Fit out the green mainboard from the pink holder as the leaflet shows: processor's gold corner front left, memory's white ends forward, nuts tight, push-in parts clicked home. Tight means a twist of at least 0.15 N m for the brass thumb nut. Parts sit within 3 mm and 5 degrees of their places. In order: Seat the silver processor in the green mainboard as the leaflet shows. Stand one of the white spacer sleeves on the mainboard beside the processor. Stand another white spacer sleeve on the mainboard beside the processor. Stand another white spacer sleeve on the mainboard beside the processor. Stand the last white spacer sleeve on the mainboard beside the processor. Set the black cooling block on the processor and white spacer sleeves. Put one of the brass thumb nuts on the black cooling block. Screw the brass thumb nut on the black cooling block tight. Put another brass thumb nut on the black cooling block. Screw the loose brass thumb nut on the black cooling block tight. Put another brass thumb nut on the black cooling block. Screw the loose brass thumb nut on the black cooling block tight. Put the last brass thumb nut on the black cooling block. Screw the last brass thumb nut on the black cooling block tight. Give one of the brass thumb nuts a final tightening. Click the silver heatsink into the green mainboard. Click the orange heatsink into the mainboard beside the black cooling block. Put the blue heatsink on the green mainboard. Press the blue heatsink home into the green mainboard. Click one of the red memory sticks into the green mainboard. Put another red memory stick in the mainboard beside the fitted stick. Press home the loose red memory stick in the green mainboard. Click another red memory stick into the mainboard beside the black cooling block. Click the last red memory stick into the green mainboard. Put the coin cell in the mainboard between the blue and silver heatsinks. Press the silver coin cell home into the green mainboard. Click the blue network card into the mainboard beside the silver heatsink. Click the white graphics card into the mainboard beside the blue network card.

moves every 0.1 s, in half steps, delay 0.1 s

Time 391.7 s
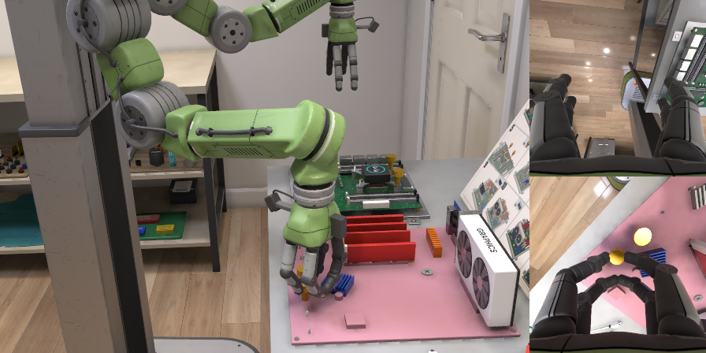C524 R514641454500600501564499577016t519483646i518515645m482505642r482495642e450583497 L544607632500600500506500400126t518574647i518426647m482426647r482574647e475569607

Rt500517493i500476489m500486493r500514493
Ri500477490m500487494r500513494
R497496500t500515494i500478491m500488495r500512495
R497486500r500511495
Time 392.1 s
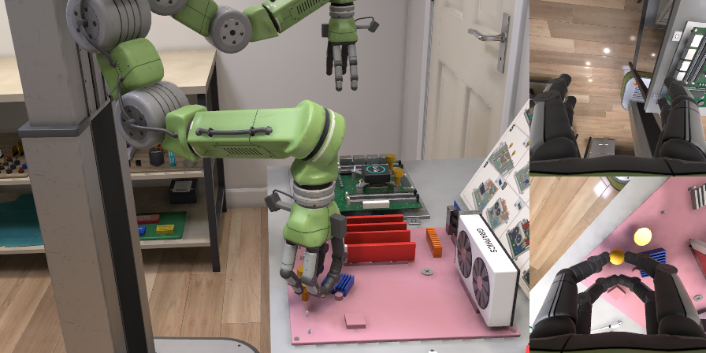C524 R514641454500600501564499577016t519484646i518515646m482506643r482495642e450583497 L544607632500600500506500400126t518574647i518426647m482426647r482574647e475569607

R499474501t500514495i500479491m500489495
R501460510499496501500t500513495i501481492m500491495r500509495
R505452523499486501500t499512495i501483493m500492496r500508496
R512450546500462500500t499511496i501485494m500494497r500506497
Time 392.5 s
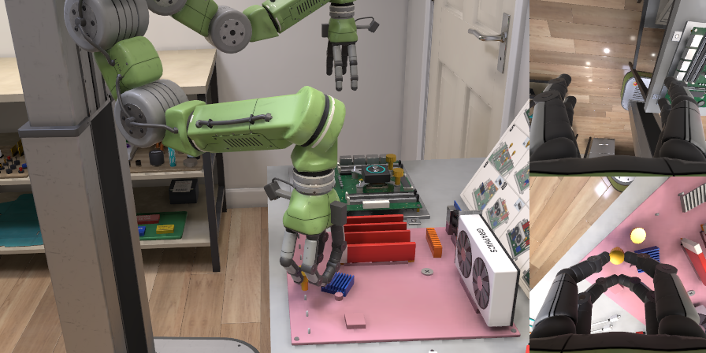C524 R514635455500600500562500578016t519483646i518515646m482506643r482495643e450582497 L544607632500600500506500400126t518574647i518426647m482426647r482574647e475569607

R520458569500438500500t500510496i501486495m500495498r500505498
R522470580499426501500i501486495r500504498
R521480582499422501500i501487495m500496498
R518488579500422500500t500509496i501487495
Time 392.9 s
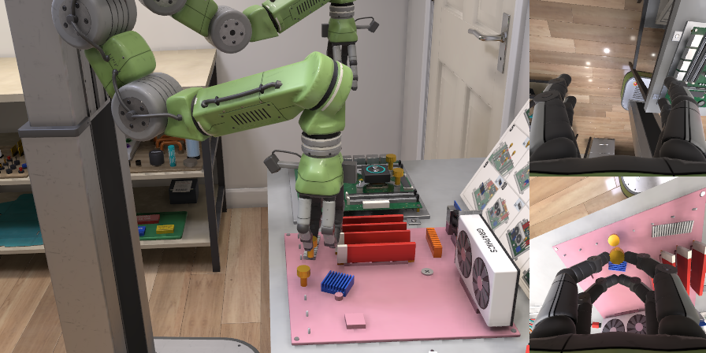C524 R518627469500600498523502597017t519483646i518516646m482506643r482494643e449579499 L544607632500600500506500400126t518574647i518426647m482426647r482574647e475569607

R517492574500422500500t500509497i501487496r500504499
R514496571500422500500i501487496m500496499
R513498570500422500500i501486495m500495498r500505498
R510498567501422499500i501486495m500496498r500504498
